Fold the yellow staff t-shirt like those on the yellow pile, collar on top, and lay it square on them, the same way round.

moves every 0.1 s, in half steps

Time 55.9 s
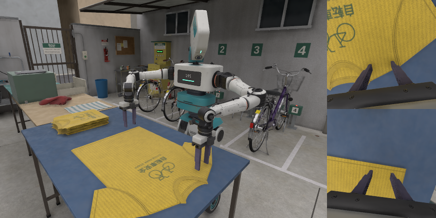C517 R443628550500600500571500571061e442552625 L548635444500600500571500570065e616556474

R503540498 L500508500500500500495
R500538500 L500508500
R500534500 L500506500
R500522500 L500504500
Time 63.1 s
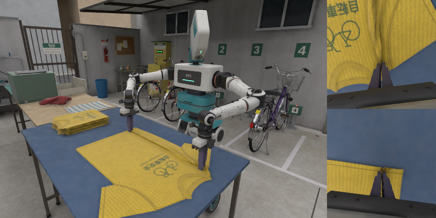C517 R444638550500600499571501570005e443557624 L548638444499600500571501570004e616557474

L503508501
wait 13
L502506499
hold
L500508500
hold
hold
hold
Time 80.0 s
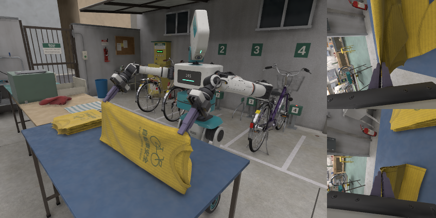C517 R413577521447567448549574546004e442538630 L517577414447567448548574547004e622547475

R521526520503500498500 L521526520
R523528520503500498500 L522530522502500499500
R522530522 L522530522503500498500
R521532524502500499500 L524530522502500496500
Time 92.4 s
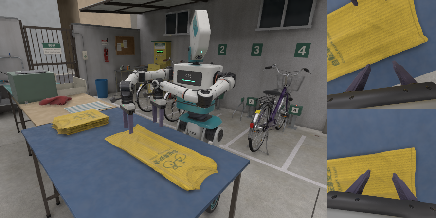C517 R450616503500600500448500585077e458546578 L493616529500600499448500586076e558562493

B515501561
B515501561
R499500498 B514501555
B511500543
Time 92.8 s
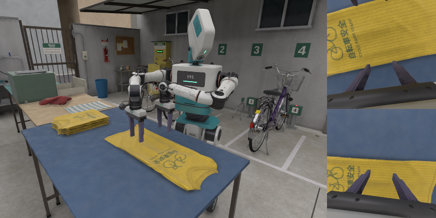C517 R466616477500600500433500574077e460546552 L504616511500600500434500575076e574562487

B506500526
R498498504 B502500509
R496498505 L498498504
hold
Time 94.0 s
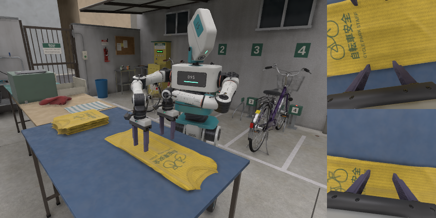C517 R471627471500600500430500571077e462551545 L507627506500600500430500572076e579568487

R501542497 L501542497
R502528499 L502530499
R501512497 L500514500
R500504500
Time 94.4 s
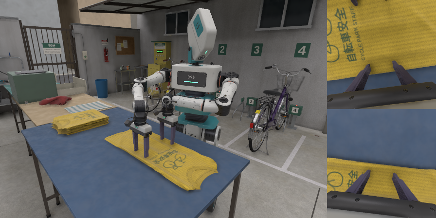C517 R471634471500600500430500571077e464555545 L507634506500600500430500572076e580571488

hold
L500500500
hold
R500502500 L500502500
R500506500 L500504500
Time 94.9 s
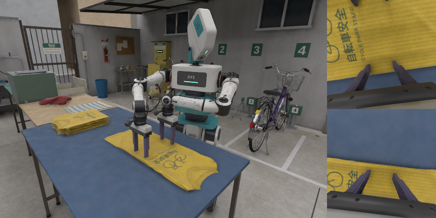C517 R471634471500600500430500571077e464555545 L507634506500600500430500572076e580571488

R500508500 L500504500
R500508500
R500506500 L500504500
R500506500 L500506500
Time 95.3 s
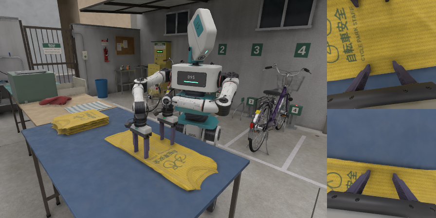C517 R471636471500600500430500571077e464556545 L507635506500600499430500572076e580572488

R500508500 L501506502
R500508500500500500497 L501506502
R500506500500500500496
R500504500500500500509 L500502500
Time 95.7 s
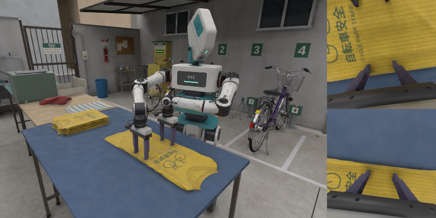C517 R471637471500600500430500571077e464557545 L507636506500600499430500572076e580572488

L500504500
R500504500
L500502500
R500504500500500500495 L499504498502500499494
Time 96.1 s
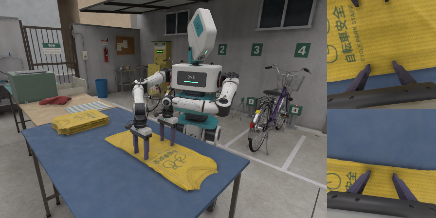C517 R471638471500600500430500571076e464557545 L507637506500600499430500572076e580572488

R500506500
L500502500
L500504500
hold
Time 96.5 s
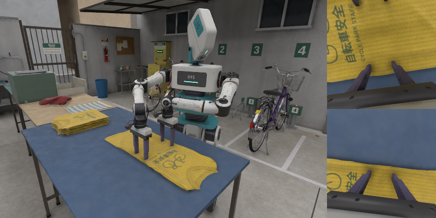C517 R471638471500600500430500571071e464557545 L507637506500600500430500572070e580573488

L500504500
R500504500500500500495 L500504500500500500495
L500506500
hold
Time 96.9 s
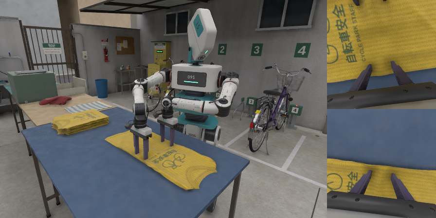C517 R471638471500600500430500571066e464557545 L507637506500600500430500572066e580573488

hold
R498506501500500500494 L500506500500500500495
hold
R498504501500500500495 L502506499500500500495
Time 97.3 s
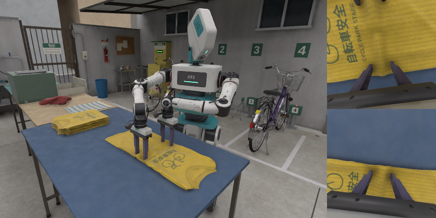C517 R471638471500600499430500571060e464557545 L507637506500600500430500572061e580573488

hold
R500506500502500499495 L500508500500500500494
hold
R500506500500500500495 L502506499500500500495
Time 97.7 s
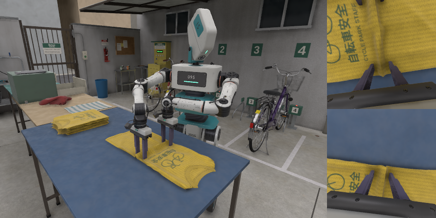C517 R471638471500600500430500571046e465557544 L507638506500600500430500572046e580573488

hold
R498508501
hold
R498508501502500499495 L500506500502500499495
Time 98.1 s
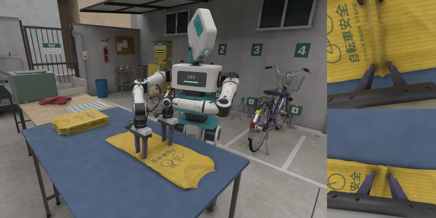C517 R471638471500600499430501571046e464557545 L507637506499600500430500572046e580573488

hold
R500510500501500502494 L500506500500500500495
hold
R501510502500500500495 L502506499499500498494
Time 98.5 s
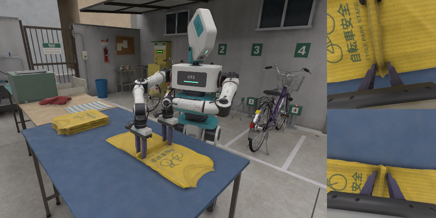C517 R471638471499600500430500571032e465557544 L507637506499600500430500572030e580573488

R499508503
R499508503502500499494 L500508500500500500495
hold
R500508500502500499495 L501506497502500499495
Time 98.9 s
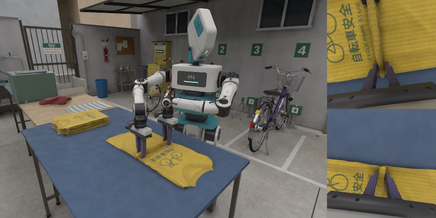C517 R471638471500600500430500571022e464557545 L507638506499600500430500572021e580573488

hold
R499510503500500500493 L502506499500500500493
hold
R500510500500500500493 L500508500500500500494
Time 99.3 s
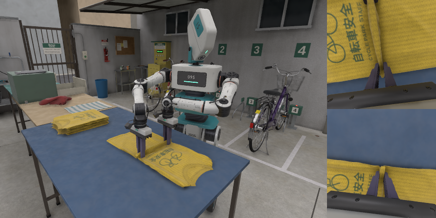C517 R471638471500600499430501571011e464557545 L507637506499600500430500572010e580573488

hold
R499510503502500499495 L500508500499500498495
R499510503502500499495 L500508500499500498495
hold
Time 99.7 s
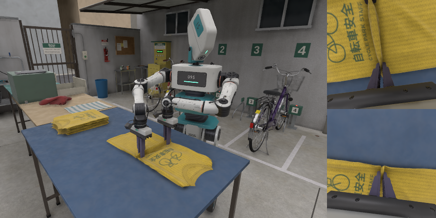C517 R471638471500600499430501571008e464557545 L507637506500600499430500572008e580573488

hold
L502508499502500499500
hold
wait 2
R498500504503500501500 L502498499
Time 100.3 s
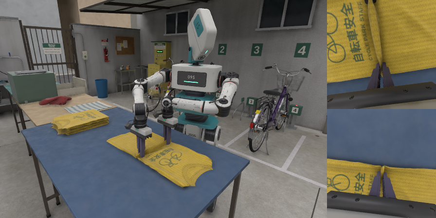C517 R471638471500600499430501571008e464557545 L507637506500600500430500572008e580573488

R498490504 L502490499
R497482502 L501482497
R497474499 L500474500
R499470498 L500470500
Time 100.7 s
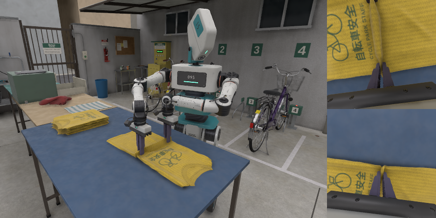C517 R471633471500600500430500571008e464555545 L507633506500600500430500572008e580572488

R502470499 L500470500499500498500
R502468499499500498500 L500468500
R500464500 L501466502499500498500
R500462500499500498500 L502464499
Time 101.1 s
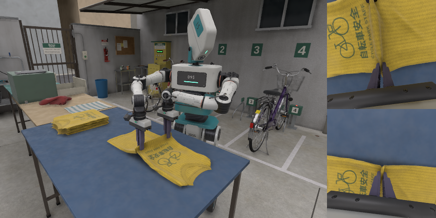C517 R471626471501600500430501571008e462551545 L507626506501600499430501572008e579568487

R501462497499500498500 L502460499498500497500
R499460498499500498500 L500460500
R500458500498500497500 L500458500496500498500e494462494
R501456497 L502456499e496446491
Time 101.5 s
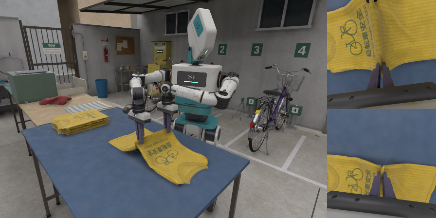C517 R471618471502600498430503571008e461547546 L507618506503600497430504572008e577562486

R502456499498500497500 L503454501498500497500e497444492
R502454499 L502454499e495446496
R499450498496500498500 L500452500498500497500e494442499
R501450497495500496500e492484506 L503450501497500495500e492438503
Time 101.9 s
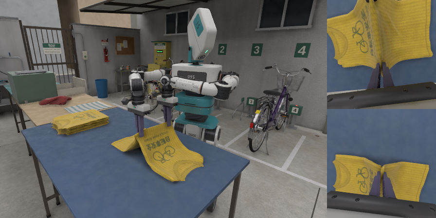C517 R471606470504600496430506571008e459542547 L508606506505600495430507572008e576549485

R503450498497502495500e496478505 L503450501497498495500e493436507
R504450499497500495500e496476508 L504448499495498496500e496436508
R505444497495500496500 L506446498494500494500e493438512
R505444497494500494500 L506446498496500493500e493438514
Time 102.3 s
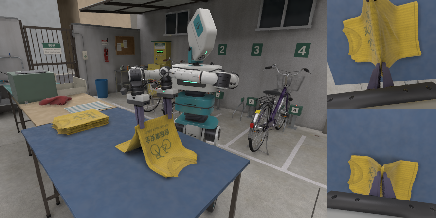C517 R472594470508599492430511571008e458537549 L509594506509599491430512571008e574535487

R505446497494500494500 L506446498496500493500e495438518
R506446498494500494500 L506444498493500493500e496436522
R508444497493500493500 L508444497493500493500e495438525
R506442498493500493500 L508442497493500493500e498442526
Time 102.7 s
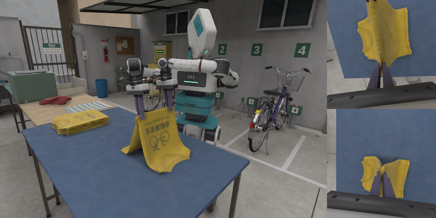C517 R474582469513598487431518570008e457532551 L510582505513598487431519570008e573521492

R506444498493500493500 L509442499493500493500e496444529
R508442497493502493500 L509440499493502493500e500436536
R507440500493502493500 L509440499493502493500e502436539
R508438502493502493500 L512440499493502493500e503446537
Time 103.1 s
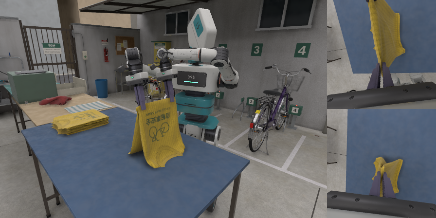C517 R475569469518597482433526570008e457527552 L512568505518597481433526569008e573508499

R508438502493504493500 L515438497493504493500e505446540
R508440502493506493500 L514440496492506491500e507444546
R508442502493506493500 L513442494492506491500e505454543
R506444501490506492500 L513446491492506491500e504464538
